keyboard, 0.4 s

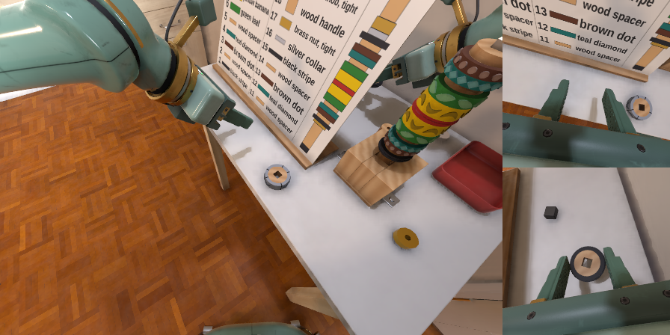R 282 260 409, -39 70 59, 83 0 56, 49. L -27 245 272, 53 76 37, 57 0 -82, 48. Base. Camera 1028, 0 85 53, 100 0 0

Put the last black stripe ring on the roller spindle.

R> d2 r66 s61 q1 x10
